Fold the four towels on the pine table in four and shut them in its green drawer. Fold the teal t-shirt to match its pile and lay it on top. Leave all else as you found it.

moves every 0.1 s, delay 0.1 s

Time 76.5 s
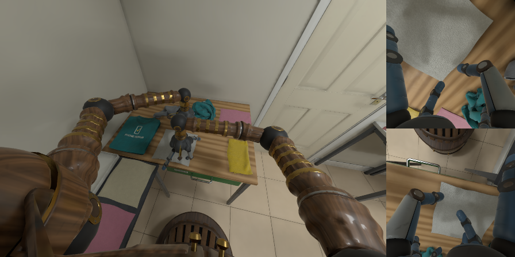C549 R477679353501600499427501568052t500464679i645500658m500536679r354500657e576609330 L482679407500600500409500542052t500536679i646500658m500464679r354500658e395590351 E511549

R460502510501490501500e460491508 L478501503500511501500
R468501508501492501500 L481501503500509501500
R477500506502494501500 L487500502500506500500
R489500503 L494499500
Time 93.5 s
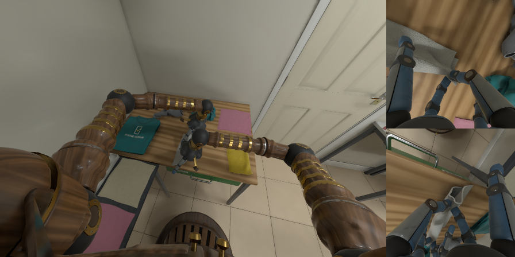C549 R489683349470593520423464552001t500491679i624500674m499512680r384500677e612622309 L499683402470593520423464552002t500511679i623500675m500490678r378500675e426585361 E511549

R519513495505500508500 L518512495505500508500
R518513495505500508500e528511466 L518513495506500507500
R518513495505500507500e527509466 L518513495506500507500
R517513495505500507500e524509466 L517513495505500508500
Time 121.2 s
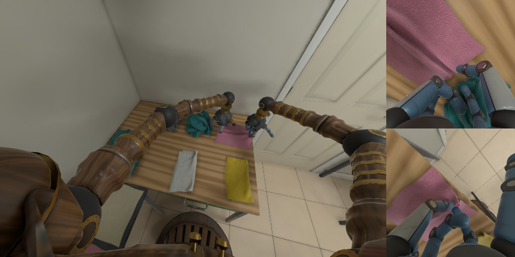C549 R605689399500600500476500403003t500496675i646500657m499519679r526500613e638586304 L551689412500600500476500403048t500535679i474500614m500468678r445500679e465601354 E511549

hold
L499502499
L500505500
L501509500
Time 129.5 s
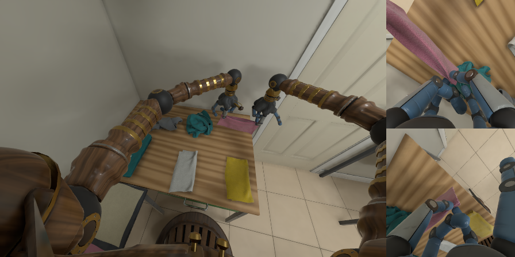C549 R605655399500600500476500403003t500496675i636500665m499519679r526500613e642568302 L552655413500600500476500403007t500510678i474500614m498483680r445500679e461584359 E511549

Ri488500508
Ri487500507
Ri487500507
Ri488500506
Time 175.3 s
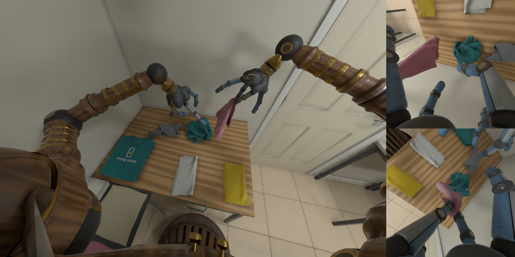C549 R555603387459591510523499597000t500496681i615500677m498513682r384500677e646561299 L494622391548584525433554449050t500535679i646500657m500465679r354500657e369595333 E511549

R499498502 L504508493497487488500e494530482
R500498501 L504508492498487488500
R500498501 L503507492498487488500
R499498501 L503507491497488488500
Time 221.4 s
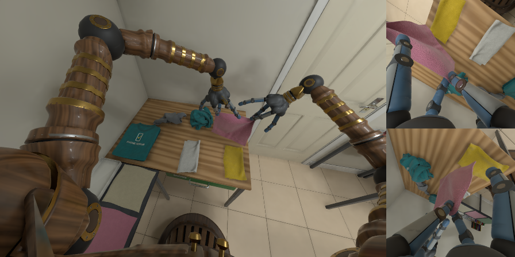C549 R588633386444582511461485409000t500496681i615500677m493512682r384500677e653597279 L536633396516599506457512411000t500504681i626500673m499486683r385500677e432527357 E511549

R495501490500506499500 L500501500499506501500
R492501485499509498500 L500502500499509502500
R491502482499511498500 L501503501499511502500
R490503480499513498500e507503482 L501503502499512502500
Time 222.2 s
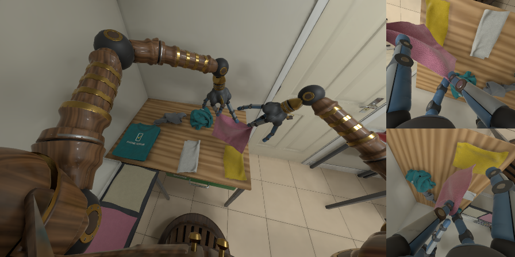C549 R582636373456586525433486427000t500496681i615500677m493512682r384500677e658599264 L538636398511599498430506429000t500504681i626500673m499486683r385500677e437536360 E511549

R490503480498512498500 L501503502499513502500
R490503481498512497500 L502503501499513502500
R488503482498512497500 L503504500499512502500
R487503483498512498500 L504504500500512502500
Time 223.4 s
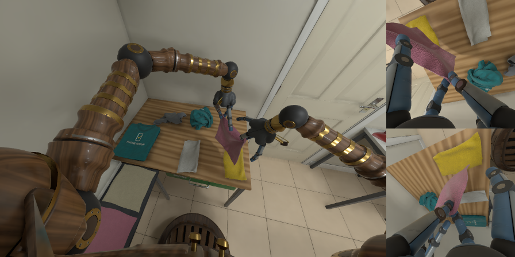C549 R567642352482592535403489478000t500496681i615500677m493512682r384500677e658601263 L544642398503600494402502481000t500504681i626500673m498486683r385500677e449545361 E511549

R485503486498512498500 L506504497502512500500
R485503487497512499500 L506503495502513500500e511505500
R484504489496512499500 L507503494501513500500e512503499
R483504490497512499500 L507503493501512500500e512506500
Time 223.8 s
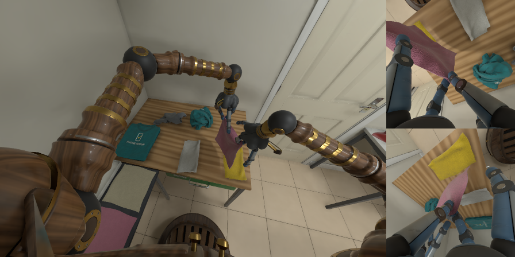C549 R562644347490593534401490498000t500496681i615500677m493512682r384500677e655603271 L548644397501600496400501500000t500504681i626500673m498486683r385500677e453546361 E511549

R484503490497513499500 L507504492502512500500e509507500
R484503491497513499500 L507504492502513500500e510507500
R483503491497512499500 L507503492501513500500e511507500
R483504490497512500500e488495524 L508503492501512500500e510506499
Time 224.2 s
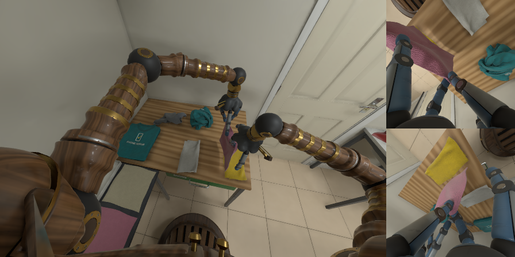C549 R555646343497595531402491518000t500496681i615500677m493512682r384500677e649606281 L552646394500600498402501520000t500504681i626500673m498486683r385500677e456548361 E511549

R484504491497513500500e491483526 L508504491501512500500e510506499
R484503491497513499500e491479527 L507503492501513500500e509507498
R484503491497512499500e491479526 L507503492502512500500e508507499
R487502493497509500500e492483520 L505502493501510499500e507505500
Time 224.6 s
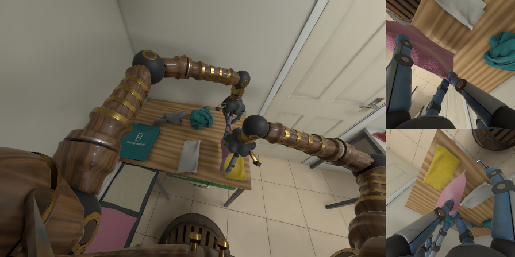C549 R549648339504596528407493537000t500496681i615500677m493513682r384500677e644597292 L555648391500600499407500538000t500504681i626500673m498486683r385500677e459549361 E511549

R491501495498507500500e493489514 L504501495501507499500
R495500496e497495506 L501500497501504500500
Re500498501
L499499499
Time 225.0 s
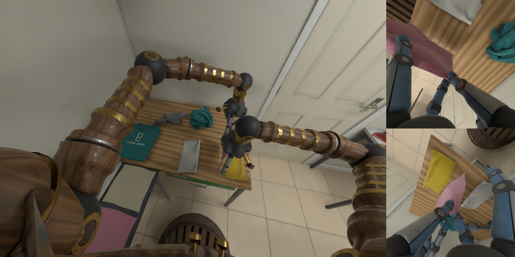C549 R547648338505596526410493543000t500496681i615500677m493513682r384500677e643594296 L557648389500600500410500544000t500504681i626500673m498486683r385500677e460549361 E511549

hold
hold
hold
hold
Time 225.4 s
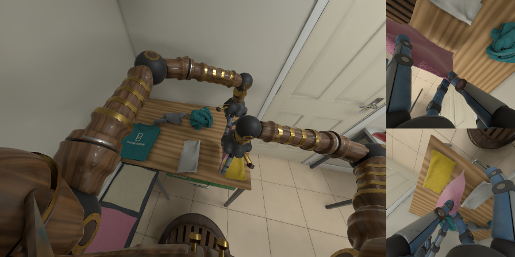C549 R547648338505597526410493543000t500496681i615500677m493513682r384500677e643594296 L557648390500600500410500544000t500504681i626500673m498486683r385500677e460549361 E511549

hold
R498504499 L499503499
R498508499 L498508499
R496512499500501500500 L496512500
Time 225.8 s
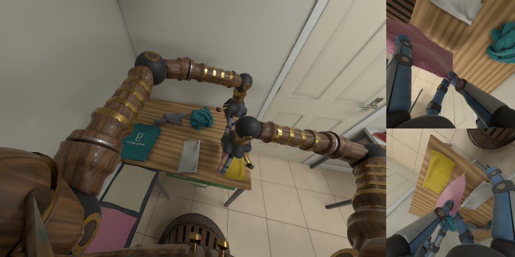C549 R547650338505597526410494543000t500496681i615500677m493513682r384500677e643595296 L557650390500600500410500544000t500504681i626500673m498486683r385500677e460550361 E511549

R494514500 L494514500
R491515501500500500500 L491515500
R488514501 L488514501
R486513501 L486513501e494508502
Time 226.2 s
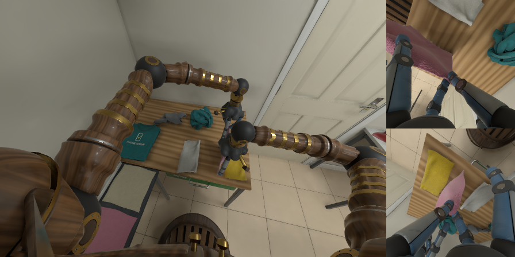C549 R544657339505597525410493543000t500496681i615500677m493513682r384500677e640599297 L554657390500600500410500544000t500504681i626500673m498486683r385500677e458554362 E511549

R485512501 L485512501e494507502
R485512502 L485511502e492508502
R485512501 L485512502e492509502
R485512501 L485512501e493509502
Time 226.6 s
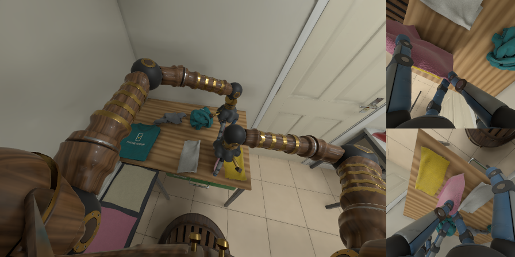C549 R538663340505597525410494543000t500496681i615500677m493513682r384500677e635603301 L548663391500600500410500544000t500504681i626500673m498486683r385500677e453556362 E511549

R485512502 L484512502e490506501
R485512502 L484512502
R484512501 L485512502
R485512501 L485511502
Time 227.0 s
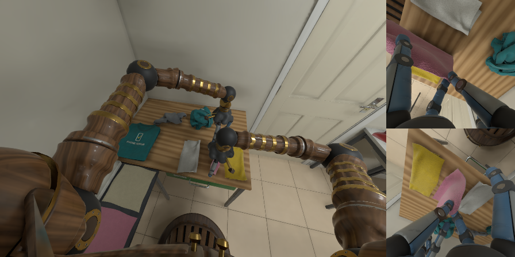C549 R531668341505597525410494543000t500496681i615500677m493513682r384500677e629607305 L541668393500600500410500544000t500504681i626500673m498486683r385500677e449558363 E511549

R485512501 L485512501
R485512502 L485512501
R485512502e488505507 L485512502
R485512502e488504507 L485512502
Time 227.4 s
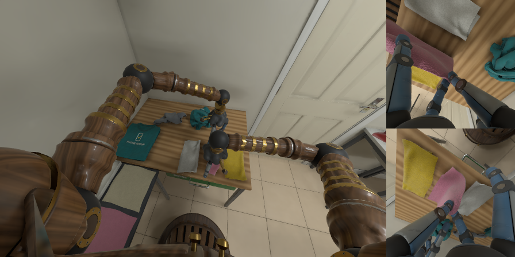C549 R525674342505597525410494543000t500496681i615500677m493513682r384500677e623610308 L535674394500600500410500544000t500504681i626500673m498486683r385500677e444561363 E511549

R485512501 L485512501
R485512501 L485512501
R485512501 L485512502e493506500
R486512501 L486512502
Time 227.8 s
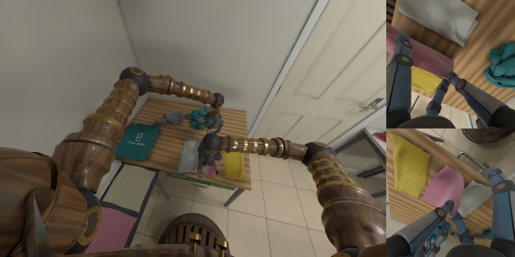C549 R519680344505597525410494543000t500496681i615500677m493512682r384500677e618613310 L529680395500600500410500544000t500504681i626500673m498486683r385500677e440564363 E511549

R486512502 L486511502
R485512502 L485512502
R486512501 L486512502
R489510500 L489509500
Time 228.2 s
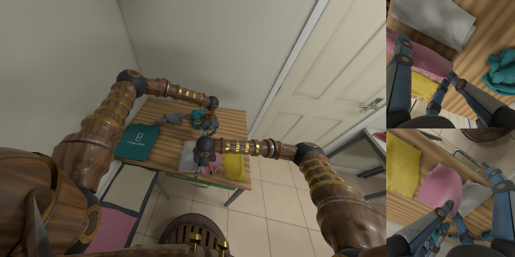C549 R513686345505597525410494543000t500496681i615500677m493512682r384500677e612617312 L523686396500600500410500544000t500504681i626500673m498486683r385500677e436567363 E511549

R492506500 L492506500
R496502500 L496503500
R499500499 L499500499
hold
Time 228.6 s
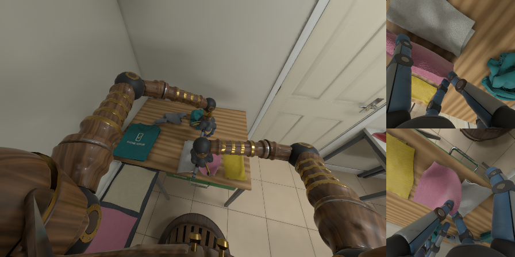C549 R511688345505597525410494543000t500496681i615500677m493512682r384500677e610618313 L521688397500600500410500544000t500504681i626500673m498486683r385500677e435568363 E511549

hold
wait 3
R501500499 L501499499
hold
hold
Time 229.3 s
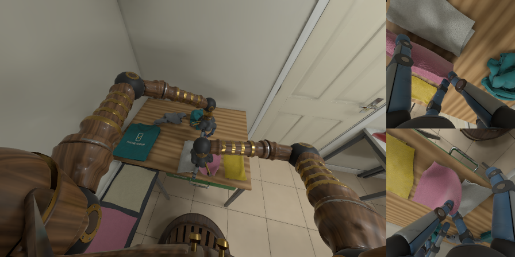C549 R511688345505597525410494543000t500496681i615500677m493512682r384500677e610618313 L521688397500600500410500544000t500504681i626500673m498486683r385500677e435568363 E511549

hold
R503501498500500502500 L503501498501500502500
R507503498501500504500 L508502497502501504500e519500500
R512505497502500506500 L513504496503502506500e529500500
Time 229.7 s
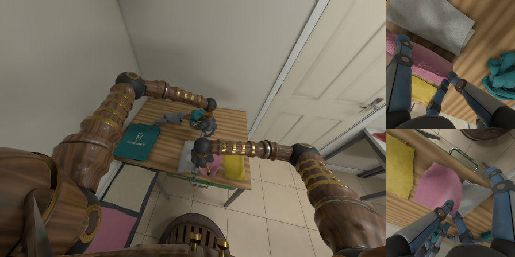C549 R512689345503597526410492543000t500496681i615500677m493512682r384500677e614619310 L523688396498600501410498544000t500504681i626500673m498486683r385500677e439568363 E511549

R515506495502500508500 L517506496504503508500e537504499
R516507495502501509500 L518508495505503509500e539506497
R515507495502501509500 L517507495505503508500e540506497
R514509496502501509500e528506471 L517508495505502508500e539507495
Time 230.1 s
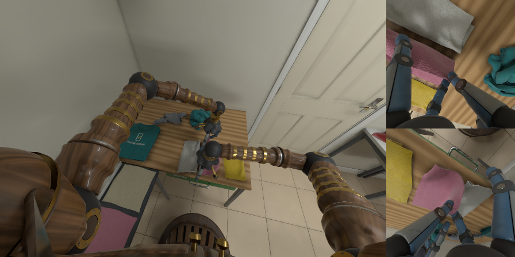C549 R517692344492595529412480544000t500496681i615500677m493513682r384500677e625622298 L528692395487599507413485547000t500504681i626500673m498486683r385500677e453569363 E511549

R514510496502500508500 L515510495505502508500e537510493
R514509497502500508500 L515508497505503507500
R513511496502501508500 L514511495504503507500
R513511496502501507500 L514512495505502507500
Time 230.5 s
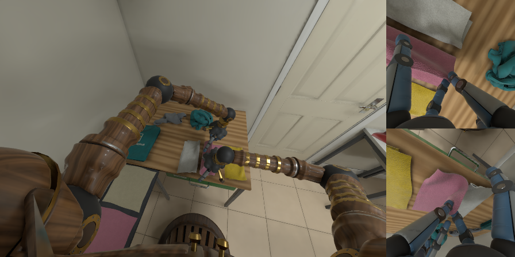C549 R523697343481593532416468543000t500496681i615500677m493513682r384500677e636623285 L535696394476596514417473549000t500504681i626500673m498486683r385500677e469573360 E511549

R512511496502501507500 L514511496505502507500e530521489
R511512496502501507500 L513512496504503506500e527525489
R511513497502501507500 L513512497504503506500e527524487
R511512497502501507500 L512512497505502506500e531521485
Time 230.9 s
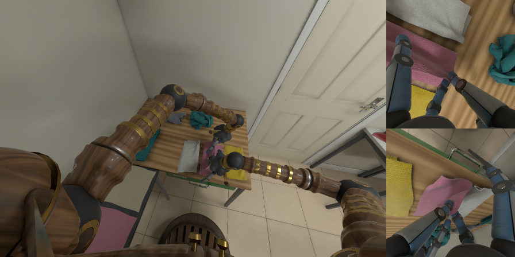C549 R528701342472589535421458544000t500496681i615500677m493513682r384500677e642625272 L541701393467592520422461550000t500504681i626500673m498486683r385500677e480580355 E511549

R511513496502501507500 L512513495505502506500
R511514496502501506500 L512513496505502506500e527522481
R511514497503501506500 L511513496505502505500e523528482
R510514497503501506500 L511514496505502505500
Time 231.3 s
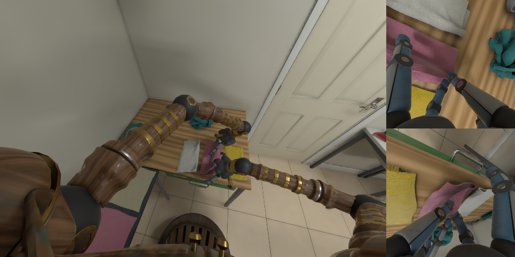C549 R533707341464585538426449543000t500496681i615500677m493513682r384500677e646626260 L546707392459587527428451549000t500504681i626500673m498486683r385500677e491590348 E511549

R510513497502501506500 L510514497505503505500
R508510497501501505500 L509510497504502504500
R506507497501501504500 L506507498503501503500
R502504498 L502503498
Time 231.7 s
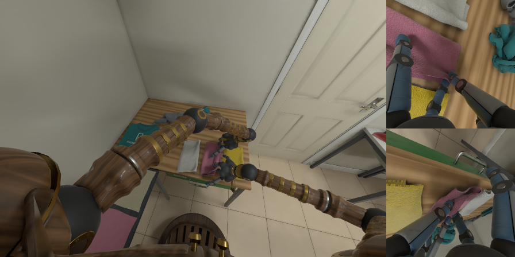C549 R537712340458581541431442543000t500496681i615500677m493513682r384500677e648627252 L551712391454583533433444548000t500504681i626500673m498486683r385500677e500597340 E511549

L499500499
hold
hold
hold
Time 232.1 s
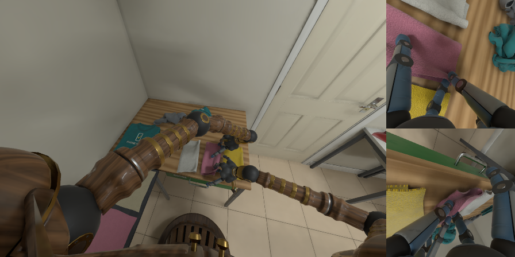C549 R538713340457580542432441543000t500496681i615500677m493513682r384500677e648627252 L551713391454582534433443548000t500504681i626500673m498486683r385500677e501597340 E511549

hold
R499498499t500511494i503500499m507481489r497500498 L500498499t500489494i505500497m502521488r497500499
R499497499t500497499i514500493m507495494r486500492 L500497499t500503499m502507493r485500493
R500496499t500482499i519500489m507515499r480500489 L500496499t500518499i512500491m502490496r475500486
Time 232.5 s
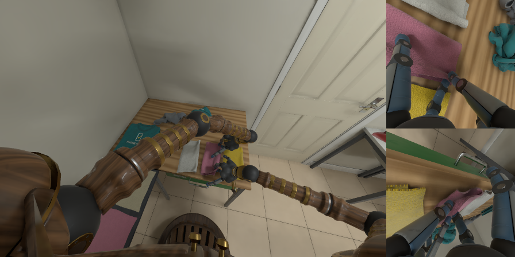C549 R538713340457580542432441543000t500495681i619500675m493513681r381500675e648626252 L552713391454582534433443548000t500505681i629500671m498486682r381500675e501597340 E511549

R500496499t500480497i521500487m507517498r478500486 L500495499t500523499m502480500r479500487
R500496499t500476498i518500487m505519499r483500488 L500495499t500523498i508500494m501481499r484500488
R500496499t500487499i512500491m501509500r493500494 L500496499t500512499i510500491m500490500r491500492
R501497499t500494500i507500494m500503500r495500496 L499496499t500504499
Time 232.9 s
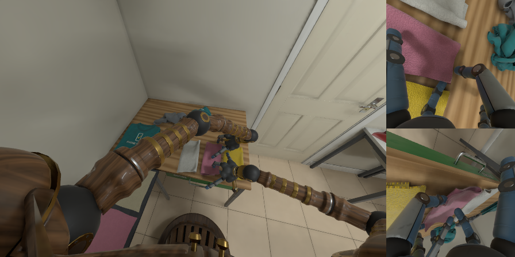C549 R538711340457580542432441543040t500471679i643500660m500530679r359500662e649625252 L552711391454582534433443548041t500530679i641500662m500469679r357500660e501596340 E511549

R500497499r495500496 L500496498m500501500
R500496499 L500496499
R500496499 L500496499i505500496
Rr498500498 L499497499
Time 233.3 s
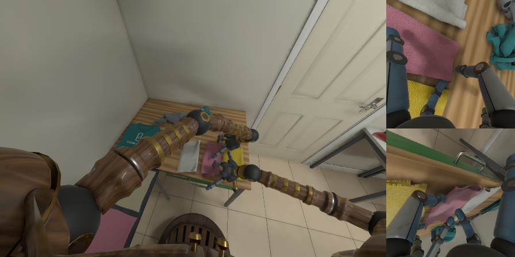C549 R539710340457580542432441543041t500470679i646500658m500530679r356500659e650624252 L553710391454582534433443548040t500530679i641500662m500470679r355500658e501596340 E511549

hold
Li504500496
Rr497500497
hold
Li504500496
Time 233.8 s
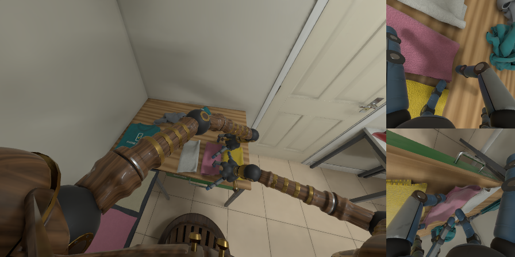C549 R539710340457580542432441543041t500470679i646500658m500530679r356500660e650624252 L553710391454582534433443548040t500530679i643500660m500470679r354500657e501595340 E511549

hold
R498500499 L498499498
hold
hold
hold
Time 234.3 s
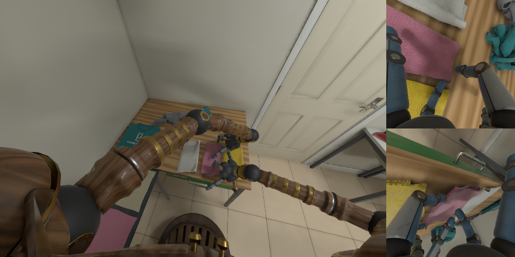C549 R539710340457580542432441543041t500470679i646500658m500530679r356500660e650625252 L552710391454582534433443548040t500530679i643500660m500470679r354500657e500595341 E511549

R502497499 L501497499
R505494498 L504494498
R509492497 L508491497
R511490496 L511490497
R512489496 L512489497
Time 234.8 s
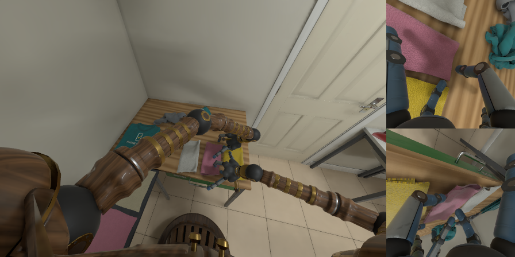C549 R542708339457580542432441543041t500470679i646500658m500530679r356500660e653620250 L555707390454582534433443548040t500530679i643500660m500470679r354500657e503595339 E511549

R513489497 L510489497
R513488497497500497500 L507488498498500497500
R513487497494500494500 L504487500496499493500e492487510
R514486498491500491500 L500485502494498490500
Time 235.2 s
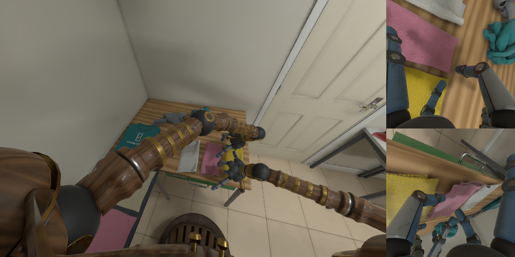C549 R548703338459582539430444545041t500470679i646500658m500530679r356500660e656612252 L560703390456584532432446549040t500530679i643500660m500470679r354500657e502591341 E511549

R516485498489500489500 L498484502492498488500
R515484497488500488500 L497484502490498486500
R516484497488501487500 L497484503490498486500
R516484497488501487500 L496484503491498486500
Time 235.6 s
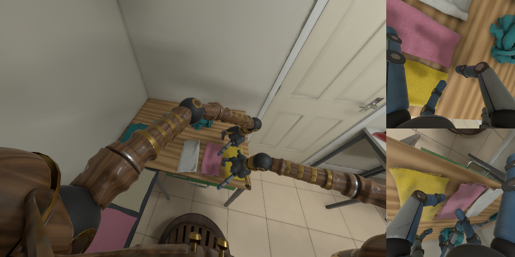C549 R556697336473593526423463553040t500470679i646500658m500530679r356500660e658597267 L561697390471594520422465552040t500530679i643500660m500470679r354500657e488584351 E511549

R516484497488501488500 L496483502491497486500
R516485497488500487500 L496484502491497486500e467496514
R516485497488500487500 L497485502491498487500e471498511
R513487498490501490500 L497487502492498489500
